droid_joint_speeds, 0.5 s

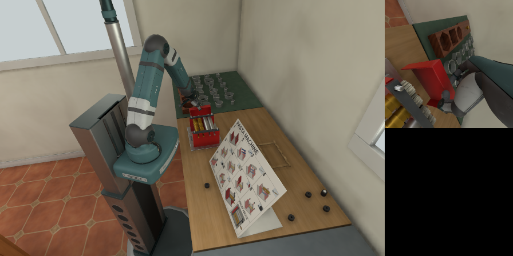R joints -84 32 118 -10 -47, 136 544 131, 46 16 -87, -49 87 -10, 10, tips 18 29 107, 18 64 108, 6 45 63. Torso joints 730. Base. Camera 494 -523 865, -29 73 -62, 95 31 -8

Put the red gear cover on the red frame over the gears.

[0.00, 0.01, 0.01, -0.02, 0.00, 1.00, 0.000, 0.000, 0.000, 0.000, 0.000, 0.000, 0.000, 0.000, 0.000, 0.000, 0.000, 0.000, 0.000]
